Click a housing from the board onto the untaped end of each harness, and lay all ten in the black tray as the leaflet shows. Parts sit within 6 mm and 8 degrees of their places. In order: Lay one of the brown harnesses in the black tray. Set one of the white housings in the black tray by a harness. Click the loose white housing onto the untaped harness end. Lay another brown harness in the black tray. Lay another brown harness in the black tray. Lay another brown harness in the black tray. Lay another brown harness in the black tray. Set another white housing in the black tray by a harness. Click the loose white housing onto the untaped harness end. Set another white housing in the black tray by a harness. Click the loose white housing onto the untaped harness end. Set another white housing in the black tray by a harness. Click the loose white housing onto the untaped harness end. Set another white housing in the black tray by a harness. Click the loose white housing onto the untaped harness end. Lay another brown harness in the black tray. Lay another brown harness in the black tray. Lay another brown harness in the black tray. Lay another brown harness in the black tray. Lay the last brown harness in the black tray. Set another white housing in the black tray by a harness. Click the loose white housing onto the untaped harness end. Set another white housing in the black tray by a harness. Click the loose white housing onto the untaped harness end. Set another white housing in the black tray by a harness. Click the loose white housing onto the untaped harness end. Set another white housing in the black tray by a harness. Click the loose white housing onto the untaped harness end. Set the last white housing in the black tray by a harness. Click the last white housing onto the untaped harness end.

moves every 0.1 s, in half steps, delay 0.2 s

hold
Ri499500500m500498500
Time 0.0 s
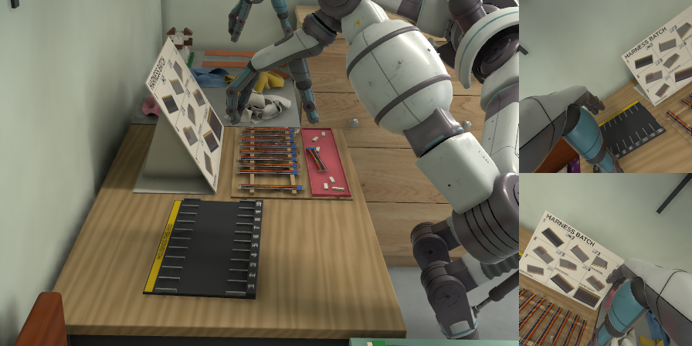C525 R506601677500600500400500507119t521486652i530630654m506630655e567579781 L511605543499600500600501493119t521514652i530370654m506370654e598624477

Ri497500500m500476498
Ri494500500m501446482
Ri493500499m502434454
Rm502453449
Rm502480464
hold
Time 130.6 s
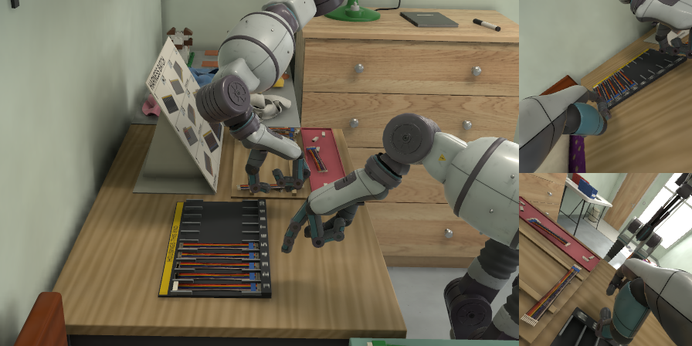C525 R516660570501600499598499519016t524533633i526584635m509555593e536565650 L536653501501600500600499502000t544404617i540364650m507450581e653620433

R564500557501422498500e500474523 L500500500
R564498557500422500500e502472527
R564500557500424500500e502472527
R565500556500424500500e505472526
R563500556500426500500e505472526
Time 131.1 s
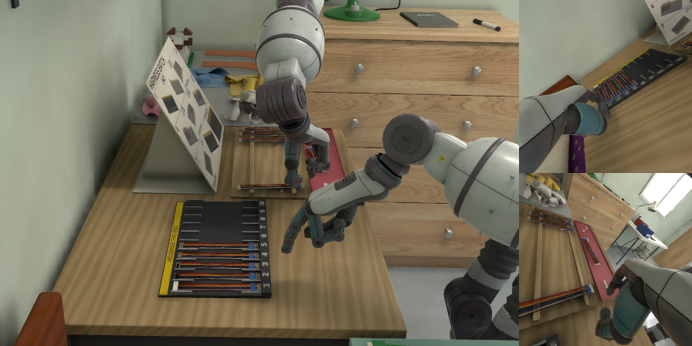C525 R532660585501600500563500578016t524533633i526584635m509555593e537558657 L536653501501600500600499502000t544404617i540364650m507450581e653620433

R558502550502432501500
R541516535502452501500
R521522519500474500500
R507520508501490498500
R503514502501496498500
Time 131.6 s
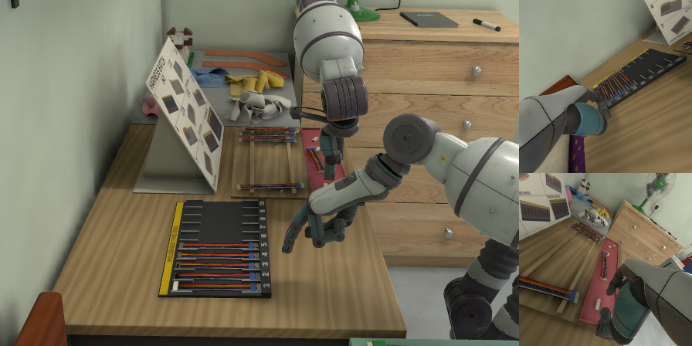C525 R545662597500600500513501599016t524533633i526584635m509555593e538552664 L536653501501600500600499502000t544404617i540364650m507450581e653620433

R502506501
R503504502500498500500
R502502501
hold
hold
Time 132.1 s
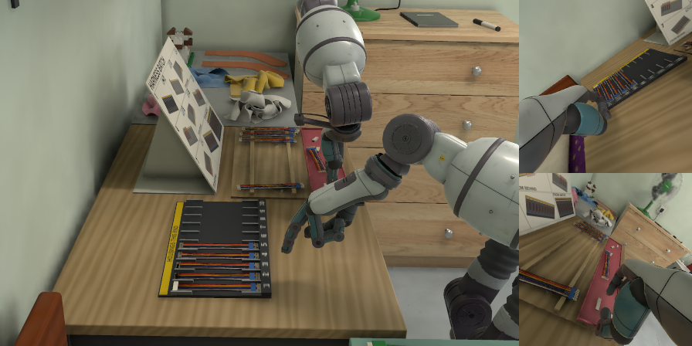C525 R546665598501600500509500600016t524533633i526584635m509555593e538553664 L536653501501600500600499502000t544404617i540364650m507450581e653620433

R492512504
R485524506
R488530506
R495528504
R499520502
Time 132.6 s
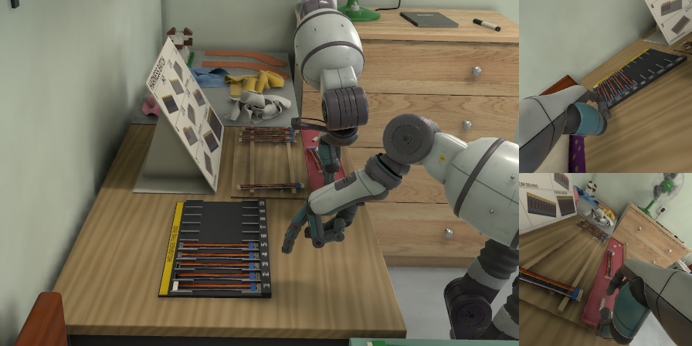C525 R544668599501600500509500600016t524533633i526584635m509555593e539554663 L536653501501600500600499502000t544404617i540364650m507450581e653620433

R500510500
hold
R500502500
Rt500501500i500499500
Rt500505500i500495500
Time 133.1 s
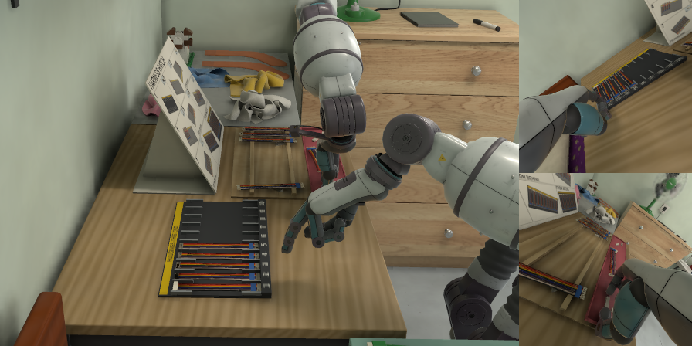C525 R544671599501600500509500600016t524533633i526583635m509555593e539556663 L536653501501600500600499502000t544404617i540364650m507450581e653620433

hold
Ri501495500
Rt500497500i500500501
Rt500499499i500498499m500499499
Rt500501499i500498499m500499496
Ri500497498
Rt500502500i500497499m500500496
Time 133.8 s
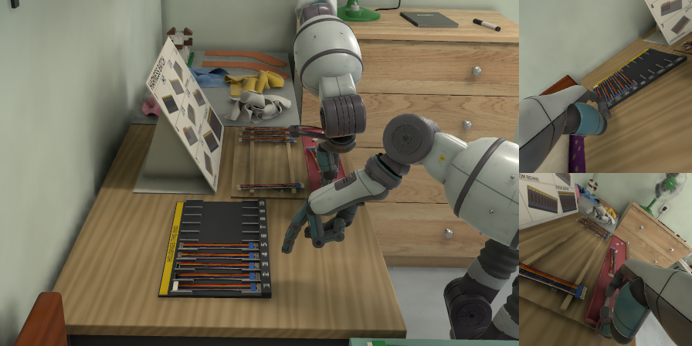C525 R544672599501600500509500600011t524535633i526579635m509554592e539556663 L536653501501600500600499502000t544404617i540364650m507450581e653620433

Rm500500496
Rt500503499m500500496
R500500500m500500496
R500498500m500500496
R500492500m500501497
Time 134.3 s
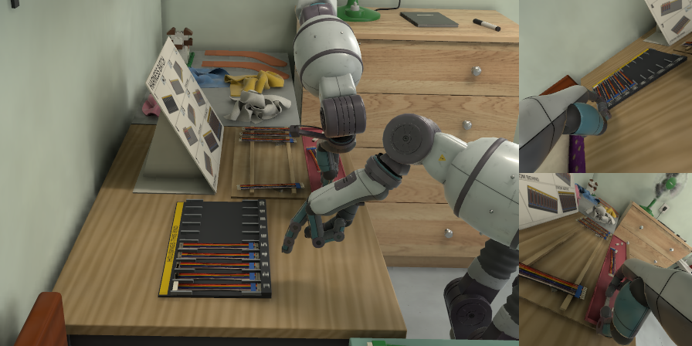C525 R544671599501600500509500600010t524536633i526578635m509554585e539556663 L536653501501600500600499502000t544404617i540364650m507450581e653620433

R500480500
R498464499500502500500
R490450487500512500500
R475448473500526500500
R455466450503546500500
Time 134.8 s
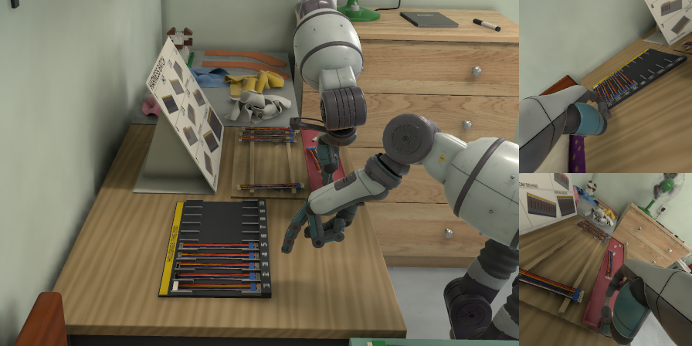C525 R543666599500600500511500599010t524536633i526578635m509555582e539554664 L536653501501600500600499502000t544404617i540364650m507450581e653620433

R437488431504564498500
R430502420502574497500
R429504419501576498500e487532442
R429502419500576500500e489528443
R429500419500576500500e492528445
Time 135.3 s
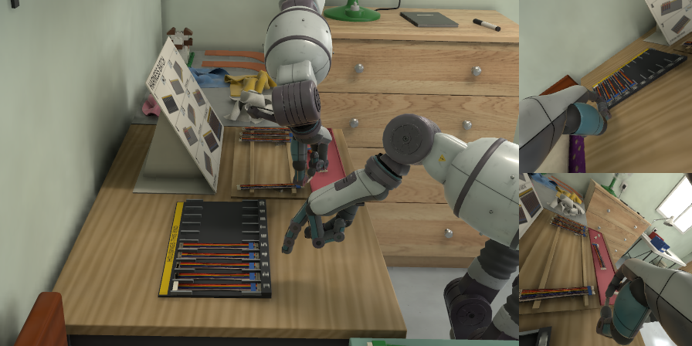C525 R530660583501600501557498582010t524536633i526578635m509555582e536557656 L536653501501600500600499502000t544404617i540364650m507450581e653620433

R430502423500576500500e494532449
R429502422500576500500e495530451
R427502421500576500500e497528452
R429502422500576500500e498526453
R429502422499576502500e499524459
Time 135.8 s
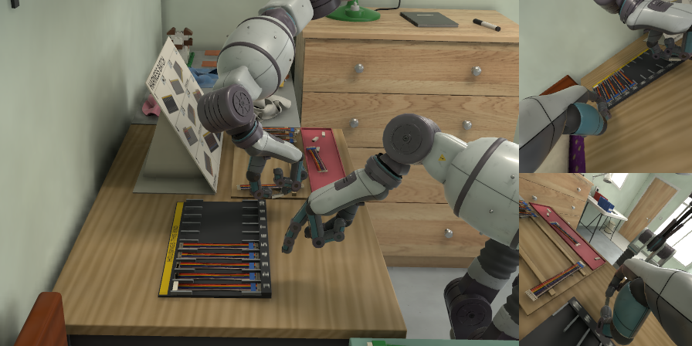C525 R512660562503600502596496527010t524536633i526578635m509555582e533564641 L536653501501600500600499502000t544404617i540364650m507450581e653620434

R429502422499576502500e502522461
R429502422499576502500e503520464
R429502422498576503500e502516468
R430504423498576503500e502514474
R429502422498576503500e503512477
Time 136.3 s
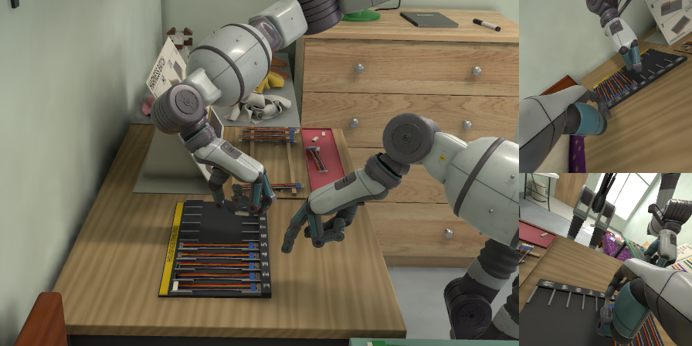C525 R494660542505600500591495460010t524536633i526578635m509555582e533570627 L536653501501600500600499502000t544404617i540364650m507450581e653620434

R429502422498576503500e502510478
R432504422498576503500e502510481
R430502423498576503500e501506483
R430502423498576503500e500502480
R434510426499572504500e500502474
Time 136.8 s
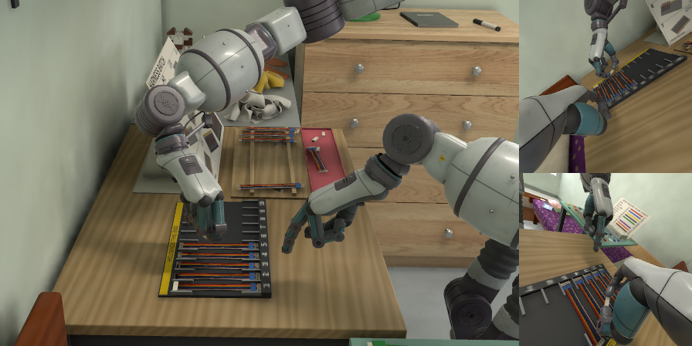C525 R476660521504600497545495411010t524536633i526578635m509555582e533573618 L536653501501600500600499502000t544404617i540364650m507450581e653620434

R442518432499566504500e501504470
R463526453498544506500e503508477
R480528480498520506500e505512486
R492526497499506504500
R497520500499504504500
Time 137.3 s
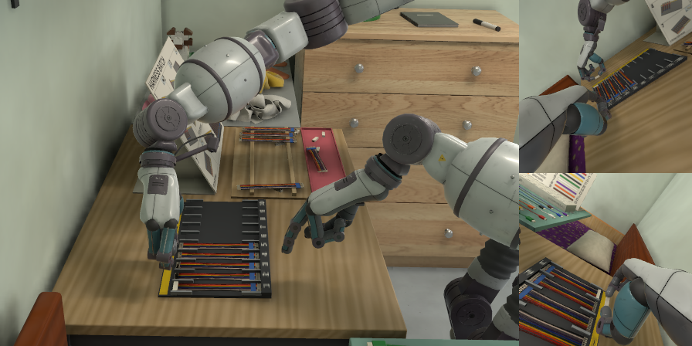C525 R462664505502600495495495400010t524536633i526578635m509555582e533574609 L536653501501600500600499502000t544404617i540364650m507450581e653620434

hold
R500504500
hold
hold
hold
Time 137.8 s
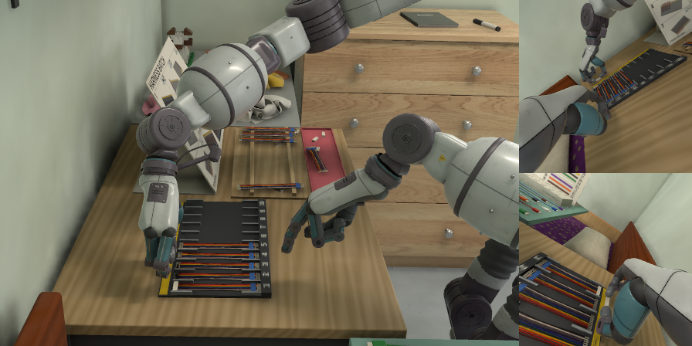C525 R461667505500600495492495400010t524536633i526578635m509555582e534576608 L536653501501600500600499502000t544404617i540364650m507450581e653620433

R500500500
R500502500
R498510499503496500500
R497520498506494499500
R498522496
R498520499
R499512502
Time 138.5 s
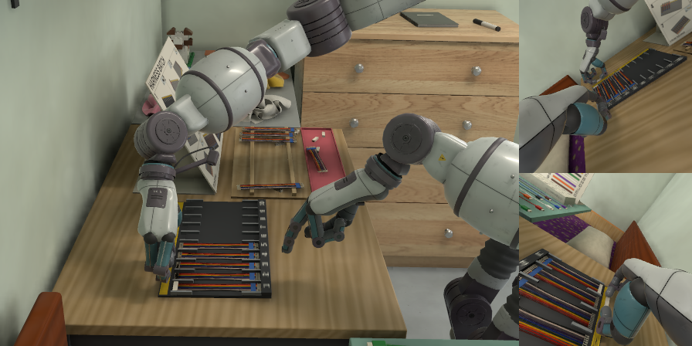C525 R461670504500600497495497400010t524536633i526578635m509555582e535577605 L536653501501600500600499502000t544404617i540364650m507450581e653620434

hold
R500502500
hold
hold
hold
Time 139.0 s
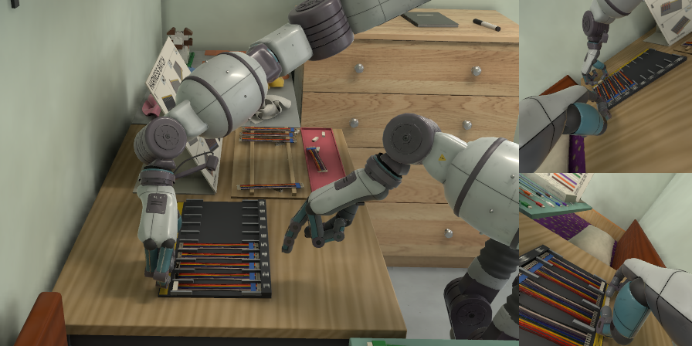C525 R461672504500600497495497400010t524536633i526579635m509555582e536578602 L536653501501600500600499502000t544404617i540364650m507450581e653620433

hold
R501500498
Rt500501500i500499500
Rt500499500i500501500
hold
Rt500498500i500502500
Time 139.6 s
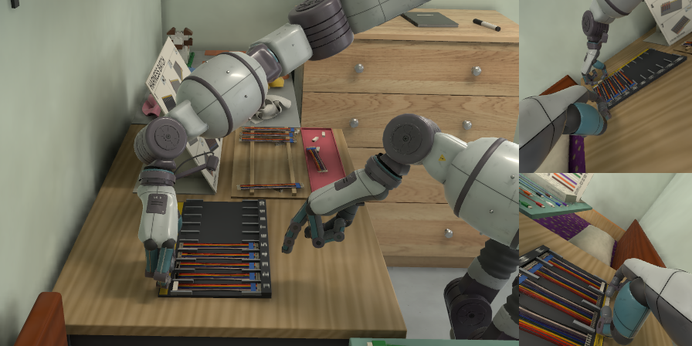C525 R461672504500600497495497400010t524536633i526579635m509555582e536578602 L536653501501600500600499502000t544404617i540364650m507450581e653620433

hold
Ri499503500m500499504
Rm500500507
Rm500500508
Rm500500506
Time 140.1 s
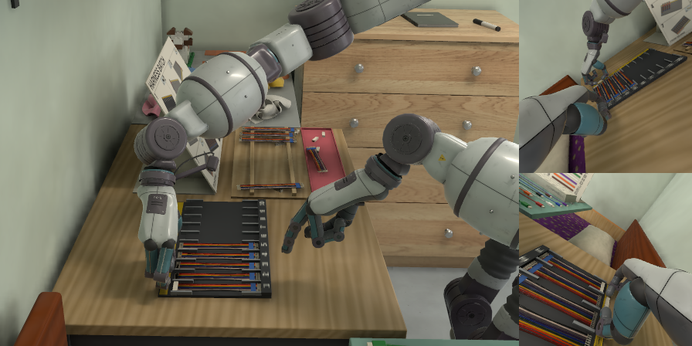C525 R461672504500600497495497400013t524534633i526582635m509554584e536578602 L536653501501600500600499502000t544404617i540364650m507450581e653620433

Rt501500501m500500504
Rt501498501i500501500
Rm500500502
Rt500499500i500501500
R498500503
R496500505498502499500
R495500506
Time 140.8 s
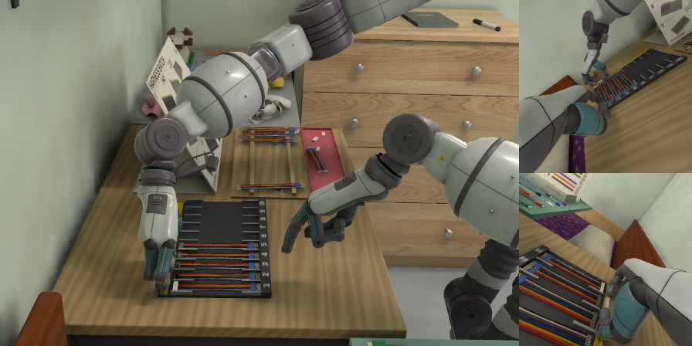C525 R461672504500600497495497400016t524532633i526583635m509554593e536578602 L536653501501600500600499502000t544404617i540364650m507450581e653620433

R495500504497502500500
R495500504497504500500
R496502505497504500500
hold
hold
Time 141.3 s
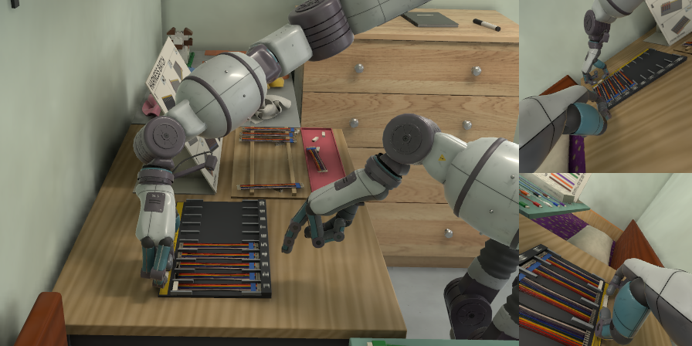C525 R460672505500600495493496400016t524533633i526584635m509554593e536579603 L536653501501600500600499502000t544404617i540364650m507450581e653620433

R500500500
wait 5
R500500503
hold
hold
hold
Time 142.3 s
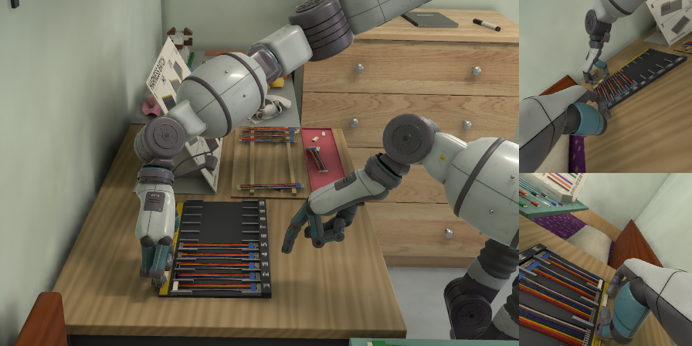C525 R459672506500600495492495400016t524533633i526584635m509554593e536579604 L536653501501600500600499502000t544404617i540364650m507450581e653620433

R500500503
R501500506
hold
hold
hold
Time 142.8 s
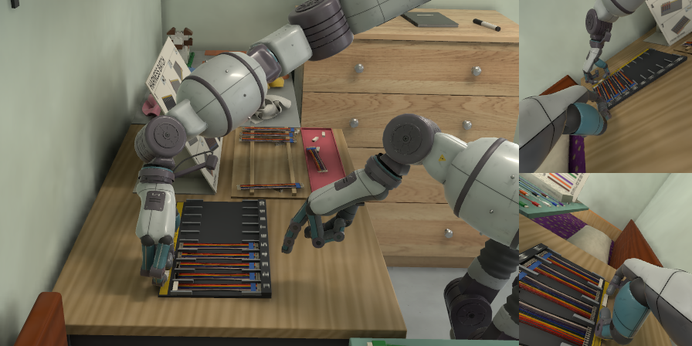C525 R460672507500600495492495400016t524533633i526584635m509554593e536579605 L536653501501600500600499502000t544404617i540364650m507450581e653620433

R500500497
R499500494
hold
hold
hold
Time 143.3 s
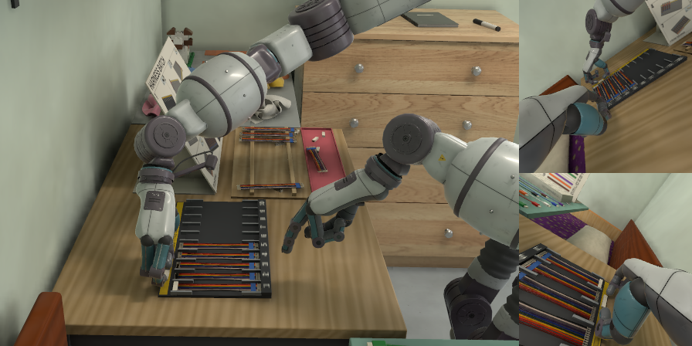C525 R459672506500600495492495400016t524533633i526584635m509554593e536579605 L536653501501600500600499502000t544404617i540364650m507450581e653620433

hold
hold
hold
R499500502
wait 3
R501486498 L480508502
R501476498500504500500t500498500i500502500 L458518502
R500480500502520501500t500495500i499505500e487472540 L432526506e446518521
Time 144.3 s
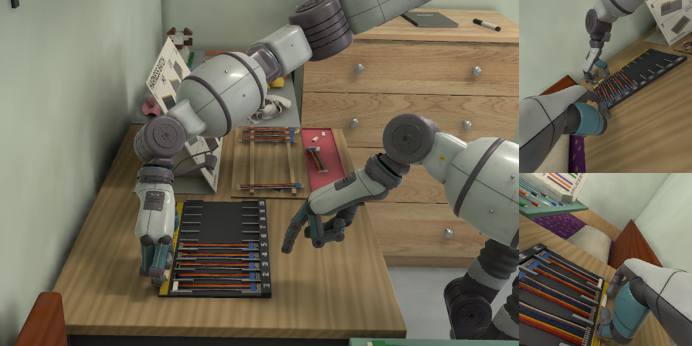C525 R459672506500600495492495400016t524533633i526584635m509554593e536579605 L536653501501600500600499502000t544404617i540364650m507450581e653620433

R503494502503538500500t500493501i499506500e483464548 L425532508e440520525
R507498501501542498500t500495500e480454542 L445526505e458514518
R508498499500538500500 L475518503
R508498499500534500500e479444514 L493512499
R508498499500534500500e482446504 L496510499
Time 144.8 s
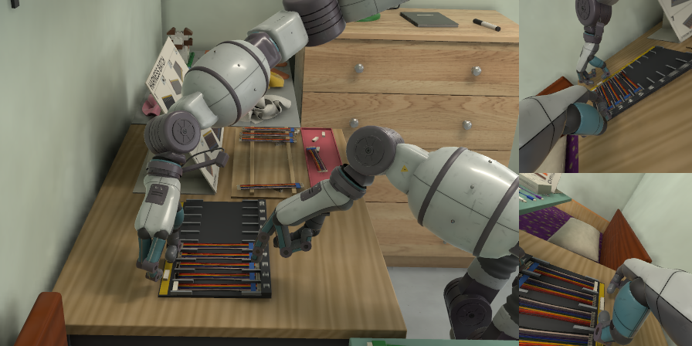C525 R460669506499600496471496404025t524526634i525590635m509554593e532571613 L521660502501600500600499502000t544404617i540364650m507450581e642624438

R507500501501534498500e488460503 L493510499
R507502501501534498500e495486506 L494508501
R507502501501534498500e505514514 L497506500
R506498499500534500500e512534520 L497502500
R506498499500538500500 L497502500
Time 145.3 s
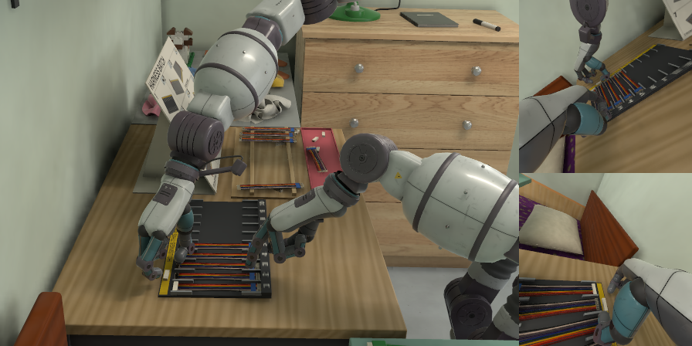C525 R462669506499600498443497418026t524526633i525590635m509554593e529561615 L520662502501600500600499502000t544404617i540364650m507450581e641625439

R507500501503550500500
R507498501503562500500 L498502499
R508500499503570500500
R510500500503572500500e516536467 L500502500
R510500497503558500500e508522463
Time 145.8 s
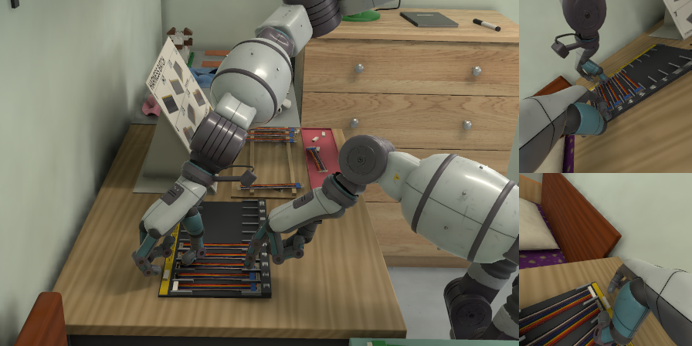C525 R463668507499600498415498447026t524526633i525590635m509554593e532571618 L519663502501600500600499502000t544404617i540364650m507450581e641625440

R506500499503538500500
R504504501503522500500
R502500501503514500500
hold
hold
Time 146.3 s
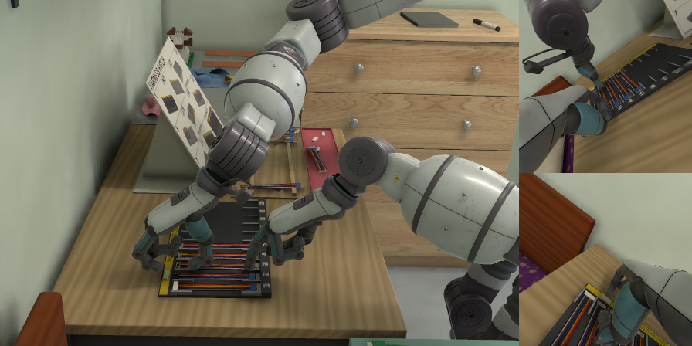C525 R465668507499600499401499488026t524526633i525590635m509554593e535577612 L519663502501600500600499502000t544404617i540364650m507450581e641625440

R501500498500502500500
hold
hold
hold
R500478500t500503500i501497500 L511484499
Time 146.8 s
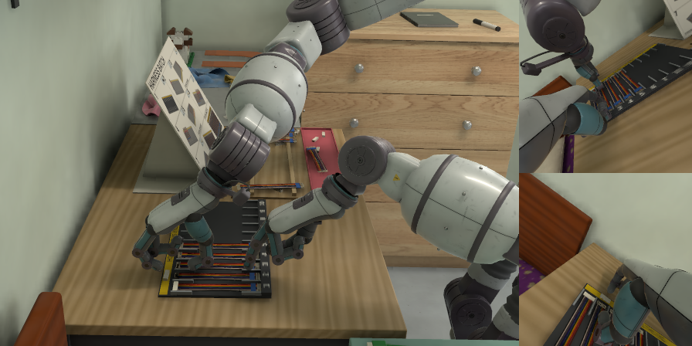C525 R465668507500600499400500492026t524526633i525590635m509554593e535578611 L519663502501600500600499502000t544404617i540364650m507450581e641625440

R499458502502494501500t500505500i501495500 L525466497
R494452501500472503500i501495500e485462532 L551458494
R493468499499446502500t500503500e484458543 L570464491500502500500
R490484500497430500500t500502500i500498500e486460545 L566472493
R490496500497424500500t500498500e487462536 L545482494
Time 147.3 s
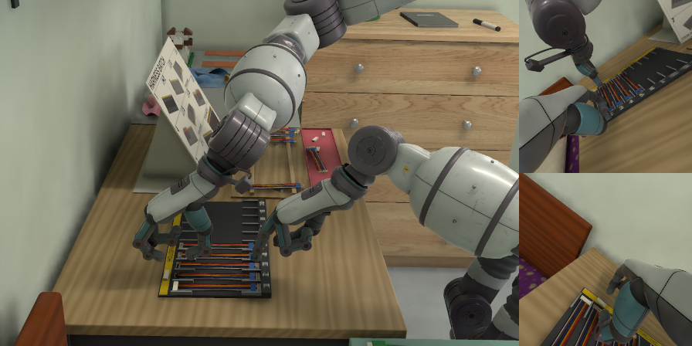C525 R465662506499600500401499484020t524530633i526586635m509554593e533574614 L524658502500600500600500502000t544404617i540364650m507450581e644623437

R487500500497432500500t500502499i500495499m500500498e487462520 L522492497
R487500500496440499500t499500500i499500500m499500500 L510496497
R490500500496446499500t500501500i500499500 L506498499
R492498501497452500500t500501500i500502500m500500501
R492498501497458500500t500501500 L503498500
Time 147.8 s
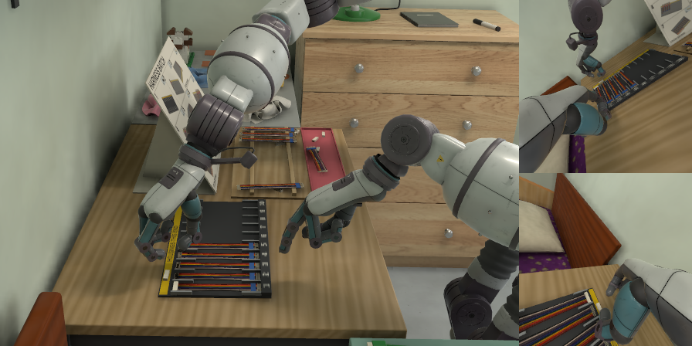C525 R463660506498600499427498431016t524532633i526582635m509554592e530564621 L535653500500600500600500501000t544404617i540364650m507450581e653619432

R492500501496460499500
R491502498496460499500
R491504498497458500500e521562483
R491508498497454500500e527572468 L500500500
R494514501497456500500e526568457
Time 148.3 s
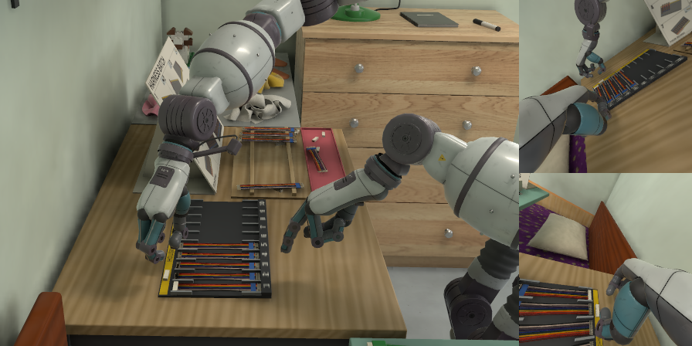C525 R461660506499600496460496409016t524533633i526584635m509554593e530564619 L535653500500600500600500501000t544404617i540364650m507450581e653619432

R497524500499470502500e520546458
R498530499500484500500e513528464
R497526500
R500518500502496501500
R499508502
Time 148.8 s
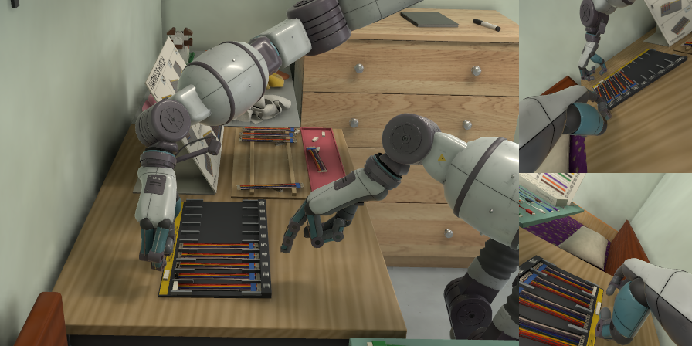C525 R460664506500600494489494401016t524533633i526584635m509554593e536578610 L535653500500600500600500501000t544404617i540364650m507450581e653619432

hold
hold
hold
hold
R500512500
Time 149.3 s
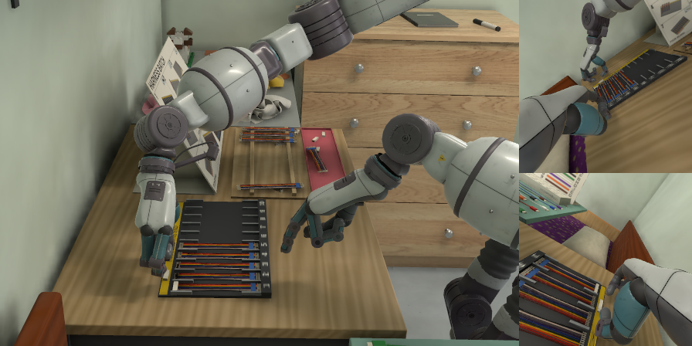C525 R460667506500600495491495401016t524533633i526584635m509554593e536580608 L535653500500600500600500501000t544404617i540364650m507450581e653619432

R500522500500498500500
R503526500
R501518498
R500514500
R500510500
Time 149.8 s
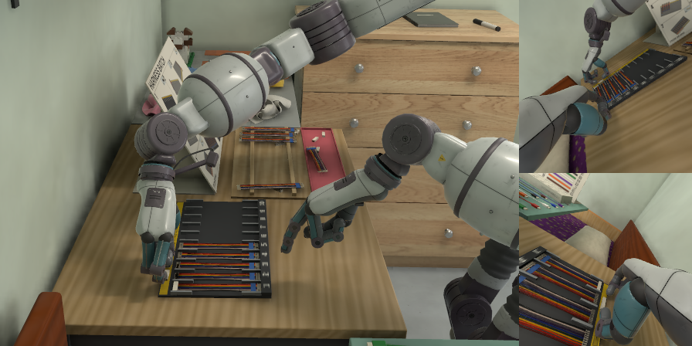C525 R460671506500600495492495400016t524533633i526584635m509554593e537582606 L535653500500600500600500501000t544404617i540364650m507450581e653619432

R500504497
R499500494
R501500493
R501500493
hold
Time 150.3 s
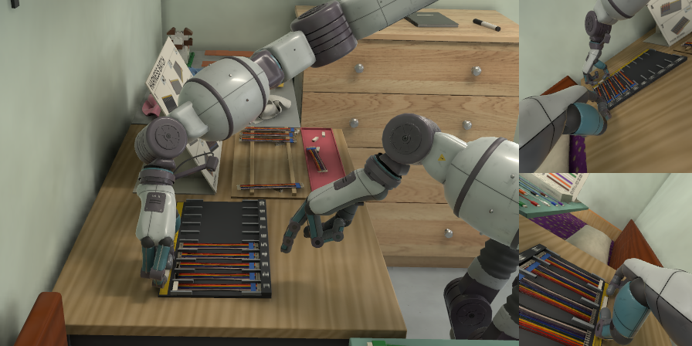C525 R460672505500600495492495400016t524532633i526584635m509554593e538582604 L535653500500600500600500501000t544404617i540364650m507450581e653619432

hold
hold
R500500497
hold
hold
hold
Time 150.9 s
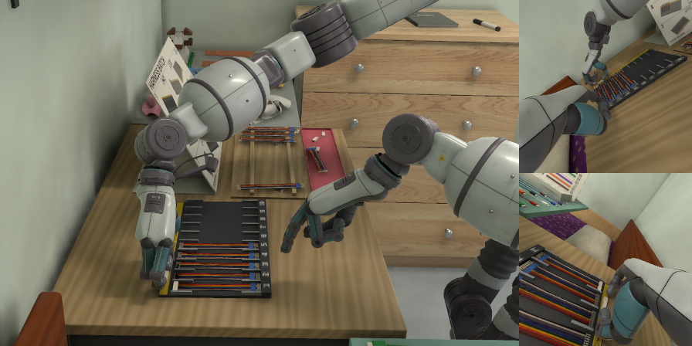C525 R460672504500600495492495400016t524533633i526584635m509554593e538582603 L535653500500600500600500501000t544404617i540364650m507450581e653619432

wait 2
R500500503
hold
R501502506
R499500507
R499500507
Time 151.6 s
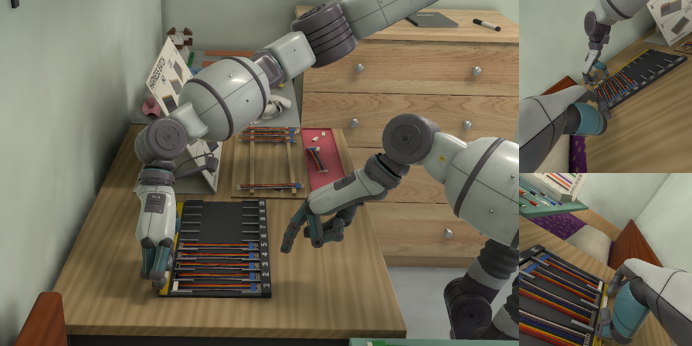C525 R460672504500600495492495400016t524533633i526584635m509554593e538582603 L535653500500600500600500501000t544404617i540364650m507450581e653619432

R499500507
hold
hold
hold
R499500502
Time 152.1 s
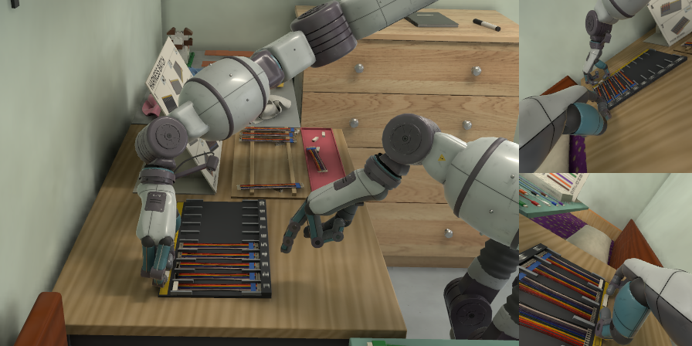C525 R460672506500600495492495400016t524533633i526584635m509554593e538583605 L535653500500600500600500501000t544404617i540364650m507450581e653619432

R500500503
hold
hold
hold
R500500497
R499500494
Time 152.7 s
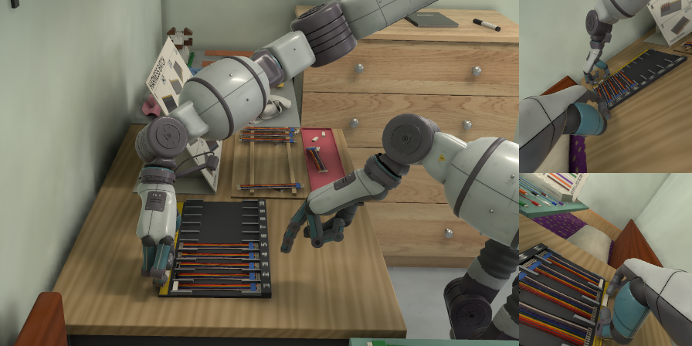C525 R460672506500600495492495400016t524533633i526584635m509554593e538583605 L535653500500600500600500501000t544404617i540364650m507450581e653619432

hold
hold
hold
R500490500 L480508502
R500480500t500498500i500502500 L459520504
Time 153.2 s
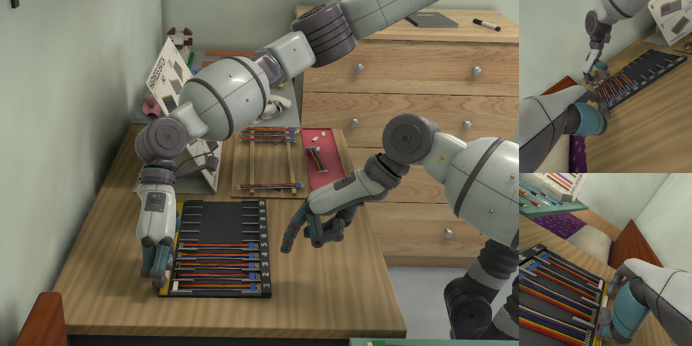C525 R460672505500600495492495400016t524533633i526584635m509554593e538583605 L535653500500600500600500501000t544404617i540364650m507450581e653619432

R500480500500510500500t500494500i499505500e492484527 L435530505500498500500
R502490501501524498500t500493501i499506500e491484538 L427536506
R506496499501536498500t500495500i499505500e490480548 L444530504500498500500
R507498501501544498500t500498500 L473524502
R510496500500546500500 L490518500
